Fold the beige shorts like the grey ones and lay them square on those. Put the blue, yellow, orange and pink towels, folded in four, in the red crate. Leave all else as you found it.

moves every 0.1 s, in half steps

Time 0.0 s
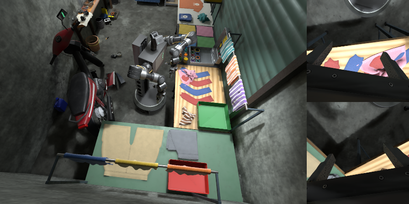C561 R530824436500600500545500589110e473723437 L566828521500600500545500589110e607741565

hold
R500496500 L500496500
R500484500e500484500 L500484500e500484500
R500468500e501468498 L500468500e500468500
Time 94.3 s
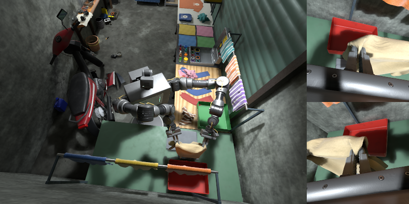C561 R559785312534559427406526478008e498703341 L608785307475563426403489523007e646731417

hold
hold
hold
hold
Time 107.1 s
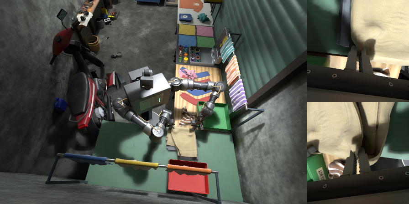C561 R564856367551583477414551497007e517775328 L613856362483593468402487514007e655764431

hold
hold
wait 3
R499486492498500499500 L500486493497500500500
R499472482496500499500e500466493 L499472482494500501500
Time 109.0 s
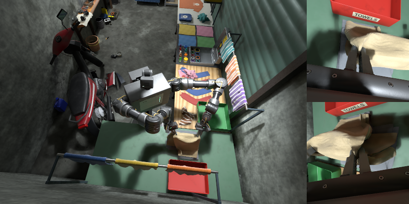C561 R563819339546576455412544485007e509725331 L612819334480578440402489518007e654752430

R499438447481502506500e479456509 L498438449486502502500
R499440447482502504500e477446518 L499438447486502502500
R496440448482502504500e477440528 L497438446484500501500
R496440448482504504500e476448522 L496440448486500502500
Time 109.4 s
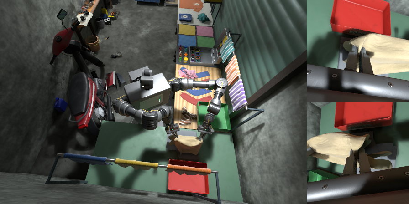C561 R562806328543571445410539480007e504714335 L612806323478571433403489520007e652749426

R496438448484504505500 L495438449489500502500
R494436446484504505500 L494436446492500501500
R493436445484504505500 L494434444493500502500
R492434443484504505500 L492434443494502501500
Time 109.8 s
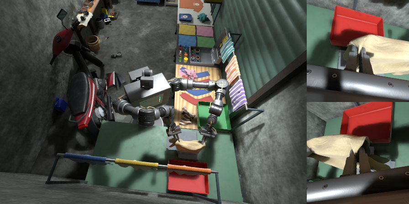C561 R562794317539566436408533479007e499707336 L611793312477567429403489521007e650744419

R492440443484504505500 L494440444494502501500
R494450441485502504500 L494450441494500501500
R493468438486502505500 L493468438494500501500e480480453
R494484434489502505500 L494484434
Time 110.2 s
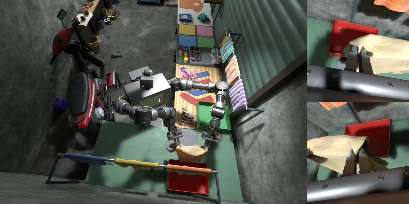C561 R560783305535560428406527477007e494704335 L610783300476564427403489522007e646739410

R493500425e480510470 L493500425497500500500
R490510419e472516457 L491510417
R490516419498500499500e470528446 L490518419
R490522429e476536445 L492522430
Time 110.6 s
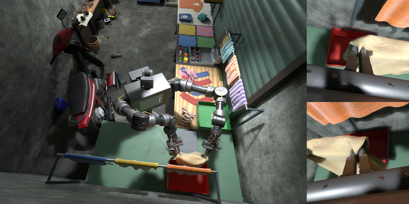C561 R559784291534559427406526477007e489708326 L608784286475563427403489523007e640739396

R492534450 L495534452
R497544473 L498544472
R501562488 L501562488
R500576493 L500576493
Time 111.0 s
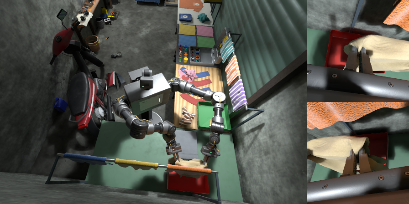C561 R558794281534559426406526477007e489716319 L607794276475563426403489523007e638745389

R500580497 L500580497
R498578503 L499576502
R499570519e534542500 L500570517
R501564533e540538509 L504564532
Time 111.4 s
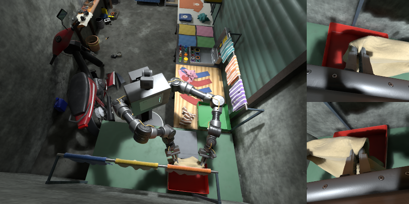C561 R558809281534559426406526478007e494727316 L607809276476563426403489523007e639754388

R505548538 L505550538
R504536532 L504536532
R500518517 L501518518
hold
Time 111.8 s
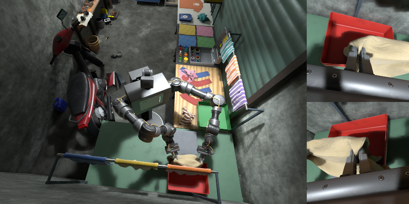C561 R559819288534558426406526477007e500732318 L608819283476563426403489523007e642759392

R497500500
hold
hold
hold
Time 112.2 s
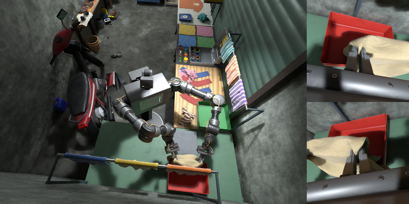C561 R559819288534559426406526477007e500732318 L608819283476563426403489523007e642759392

hold
hold
hold
hold
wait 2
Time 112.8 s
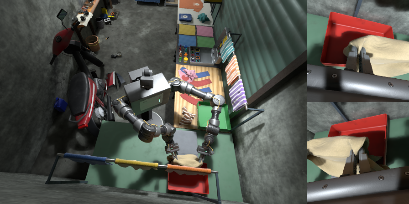C561 R559819288534559426406526477007e500732318 L608818283476563426403489523007e642759392

R499500512 L499502512
R501502523503500500500 L500502524
R503504540 L503504540
R505504551503498500500 L506504549e519494539
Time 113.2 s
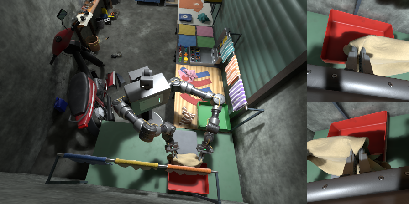C561 R559819292534560427406527478007e502732320 L608819287476563426403489522007e644759396

R506506556504498498500 L506506556
R504506555506500499500 L506506556
R503508554506500499500 L503508554
R504508555508498499500 L504510555503500500500
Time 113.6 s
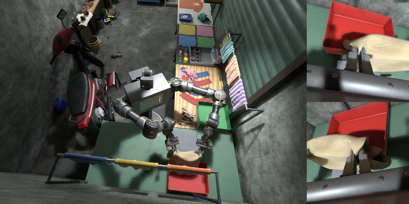C561 R560821302535561429407528478007e507732325 L609820297476563426403489522007e649759406

R504510555510498497500e516496519 L504510555506500499500
R504510555512498497500e513496517 L506510554506500499500
R504512555514498495500e509500509 L504512555506500499500
R504512555514496495500e507502508 L504512555506500499500
